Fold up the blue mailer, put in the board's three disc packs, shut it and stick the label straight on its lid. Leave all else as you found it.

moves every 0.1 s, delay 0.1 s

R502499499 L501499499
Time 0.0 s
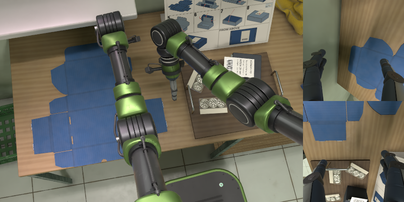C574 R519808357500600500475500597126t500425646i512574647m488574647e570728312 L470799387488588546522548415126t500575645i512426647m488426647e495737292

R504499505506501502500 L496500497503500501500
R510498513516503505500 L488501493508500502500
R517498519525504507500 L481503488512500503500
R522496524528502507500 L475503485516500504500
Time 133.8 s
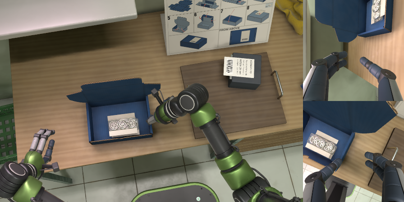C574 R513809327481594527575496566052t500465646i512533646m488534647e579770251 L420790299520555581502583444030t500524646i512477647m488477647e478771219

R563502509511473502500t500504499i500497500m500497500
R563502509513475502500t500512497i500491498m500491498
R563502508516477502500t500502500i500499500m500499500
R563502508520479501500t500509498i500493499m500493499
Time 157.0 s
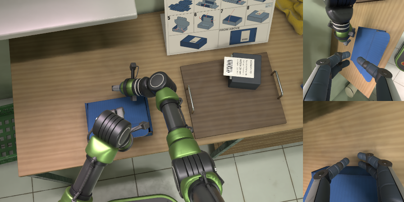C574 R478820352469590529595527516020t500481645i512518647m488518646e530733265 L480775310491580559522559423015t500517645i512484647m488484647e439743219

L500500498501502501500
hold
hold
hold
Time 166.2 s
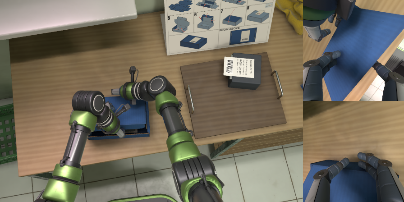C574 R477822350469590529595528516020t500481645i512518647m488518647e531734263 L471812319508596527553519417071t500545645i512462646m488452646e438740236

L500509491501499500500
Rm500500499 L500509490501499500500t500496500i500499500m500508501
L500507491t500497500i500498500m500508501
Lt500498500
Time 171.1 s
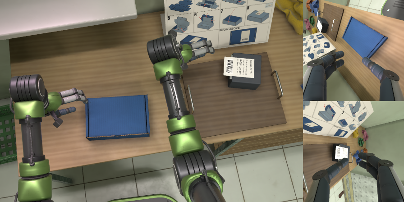C574 R549772369582546533547412508024t500479645i512520647m488520647e531732266 L442781326560578518432562461041t500529645i512470646m488471647e429740236

R530485512501507478500 L502467515503538499500t500496500i500505500m500505500
R530485512501507479500 L503467516504538499500t500496500i500505500m500505500
R524487509501505483500 L502473513503531499500t500496500i500505500m500505500
R514491505500503490500 L501484507502519499500t500496500i500505500m500505500
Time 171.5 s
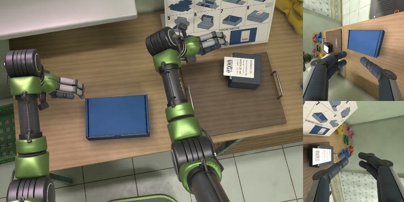C574 R560767374594523526523403504024t500479645i512520647m488520647e530727274 L443770332564577492423564498031t500524645i512476646m488477647e428734250

Lt500496500i500505500m500505500
R501498498 Lt500496500i500505500m500505500
Lt500496500i500505500m500505500
Lt500496500i500505500m500505500
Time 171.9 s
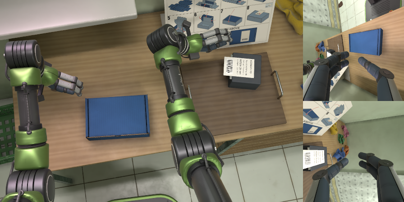C574 R562765375595517524517402504024t500479645i512520647m488520647e530725278 L443767333563576485424564507020t500519645i512482646m488483647e428731255

Lt500496500i500505500m500505500
Lt500496500i500505500m500505500
R501500500 Lt500496500i500505500m500505500
Lt500496500i500505500m500506500
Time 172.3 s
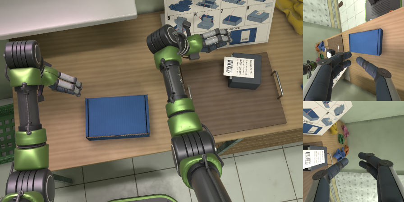C574 R562766375595517525517402504024t500479645i512520647m488520647e530725278 L443767333563576485424564507009t500514645i512488647m488488647e428731255

L500499499t500496500i500505500m500506500
Lt500496500i500505500m500505500
Lt500496500i500505500
Lt500496501
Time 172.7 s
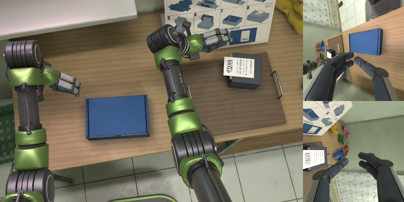C574 R562766375595517525517402504024t500479645i512520647m488520647e530725278 L443767333563576485424564507000t500510645i512493647m488495647e428731255

R500500499 L500500499t500499499i500502499m500503499
R500503499e499501503 L500503499t500491496i500507497m500508497e500502502
R500509499e499507503 L500509499t500483491i500514493m500514493e500509502
R500517498e499516503 L500517498t500482490i500515493m500514492e500517502
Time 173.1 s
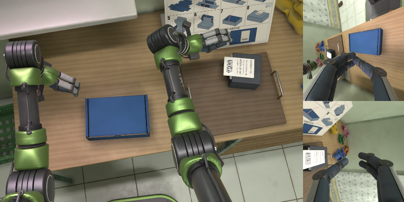C574 R562766375595518525517402504024t500479645i512520647m488520647e530725278 L443768333563576485424564507000t500505644i512497646m488498646e428732255

R500524499e499521503 L500524499t500490495i500508496m500508496e500522502
R500530499e499523504 L500530499t500497499i500503499m500503499e500525501
R501531499e499523504 L500531499t500502501i500499501m500499501e500525501
R501528499e499523503 L500529499m500499500e500525501
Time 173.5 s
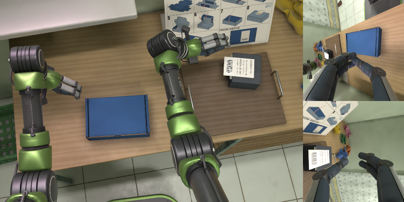C574 R562776375595518525517402504024t500479645i512520647m488520647e530732278 L443777333563576485424564507000t500504644i512498646m488498646e428739255

R501525498e500524502 L501525499e500525502
R500524498e499524502 L501524499e500525502
R500524498e499524502 L501524498e500525502
R500525499e499523503 L500525499i500501499e500524502
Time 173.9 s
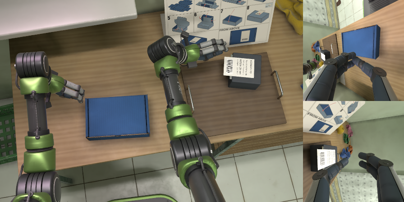C574 R562785375595517524517402504024t500479645i512520647m488520647e530741278 L443787333563576485424564507000t500506644i512497646m488497646e428748255

R500524499e499523503 L500524499m500501499e500524502
R500523499e499523503 L500523499e500524502
R500523499e499523502 L500524499e500524502
R500523498e499523502 L500524499m500501500e500524502
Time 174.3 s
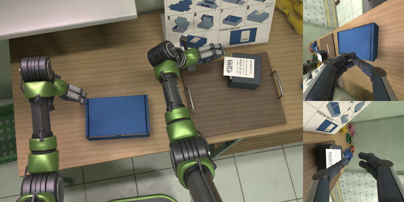C574 R562794375595517525517402504024t500479645i512520647m488520647e530750278 L443795333563576485424564507000t500506644i512497646m488497646e428757255

R500520498e500524502 L500521499e500523503
R500514499e500520501 L500513499e500519503
hold
L500501499
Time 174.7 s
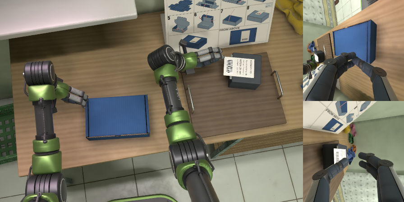C574 R562801375595518525517402504024t500479645i512520647m488520647e530758278 L443802333563576485424564507000t500506644i512497646m488497646e428765255

hold
hold
hold
hold
R506514497
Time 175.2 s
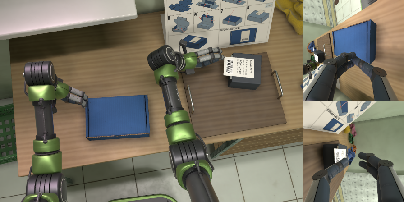C574 R562801375595518525517402504024t500479645i512520647m488520647e530759278 L443802333563576485424564507000t500506644i512497646m488497646e428766255

R511529496500500499500
R513537495
R510534497
R507528498
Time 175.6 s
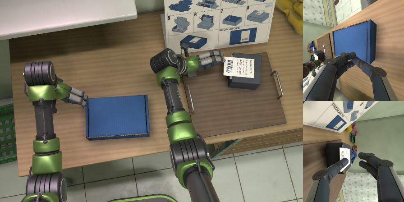C574 R565808374596516524516401504024t500479645i512520647m488520647e530759279 L443802333563576485424564507000t500506644i512497646m488497646e428766255

R506522498
R509514497
R513507497
R515502497
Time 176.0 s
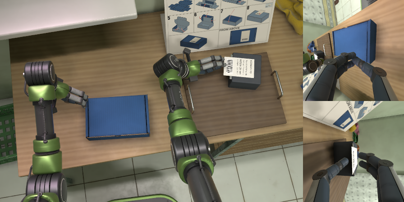C574 R567817374596516524516401504024t500479645i512520647m488520647e531756282 L443803333563576485424564507000t500506644i512497646m488497646e428766255

R515500497
R511499498
hold
hold
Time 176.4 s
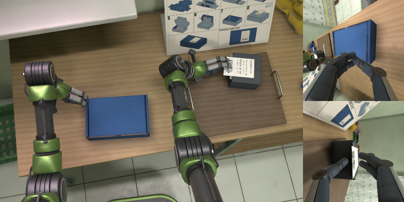C574 R572818374595517525516401504024t500479645i512520647m488520647e533757281 L443802333563576485424564507000t500506644i512497646m488497646e428766255

hold
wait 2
R500498497
hold
hold
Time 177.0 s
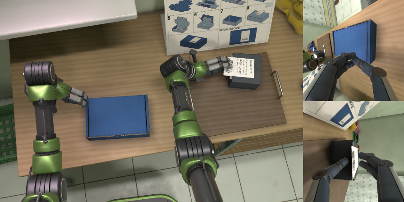C574 R573818373596517524516401504024t500479645i512520647m488520647e533758281 L443802333563576485424564507000t500506644i512497646m488497646e428766255

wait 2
R500498499t500504500i500495500m500494500
hold
Rt500504500i500495500m500494500
Rt500504500i500495500m500494500
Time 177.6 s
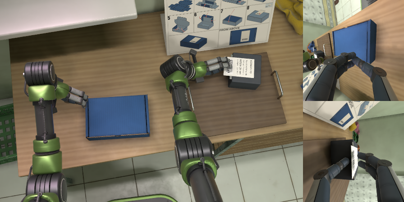C574 R573818373596517525516401504018t500482645i512517647m488516647e533758281 L443803333563576485424564507000t500506644i512497646m488497646e428766255

Rt500504500i500495500m500494500
Rt500504501i500494500m500494500
Rt500505500i500494499m500494499
Rt500505500i500494500m500494500
